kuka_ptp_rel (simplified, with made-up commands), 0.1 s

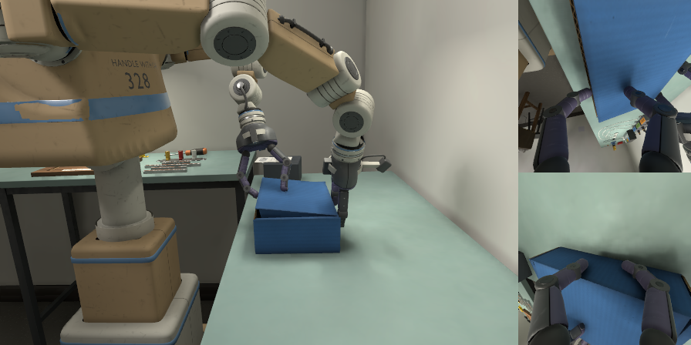R joints 91 -5 -132 48 -32 40 -106, 484 -19 45, -7 40 -91, -2 -92 -40, 51, tips 0 -33 146, 0 34 147. L joints 96 12 -112 116 -46 -20 6, 335 5 91, 19 -42 -89, 98 2 20, 48, tips 0 38 146, 0 -27 146. Torso joints 557. Base. Camera 382 -760 320, -8 97 -24, 100 7 -5

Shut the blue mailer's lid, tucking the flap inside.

R: GRIP(52.4)
L: PTP_REL {A1 -0.56, A2 0.37, A3 0.05, A4 -1.36, A5 0.56, A6 2.10, A7 -1.41}
L: GRIP(45.5)
L: SET_index({index_x 0.0, index_y -1.4, index_z -0.3})
